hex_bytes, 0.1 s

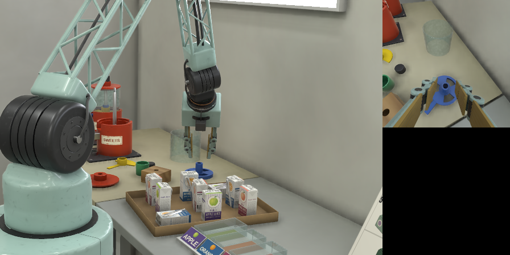R 46 531 1909, 1 81 59, 100 0 -3, 48. Base. Camera 625, 1 23 97, 100 -3 0

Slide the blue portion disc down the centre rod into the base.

800800800800800800B9E800800800
